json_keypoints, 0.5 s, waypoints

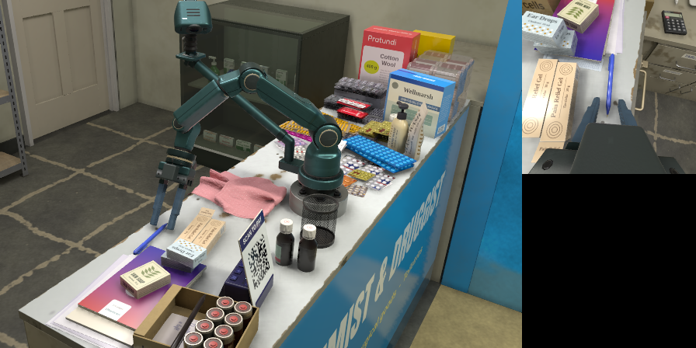R 307 -256 917, 56 8 -83, 14 -99 0, 34. Camera 1157 482 1627, -77 -44 -46, -51 86 4
{"arm": {"points": [239.7, -265.6, 1016.3, 302.7, -228.9, 917.3, 310.5, -282.2, 917.1]}}

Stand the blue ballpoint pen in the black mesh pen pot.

{"arm": {"points": [240.3, -265.4, 1014.8, 305.2, -242.6, 915.7, 309.0, -268.2, 915.7]}}
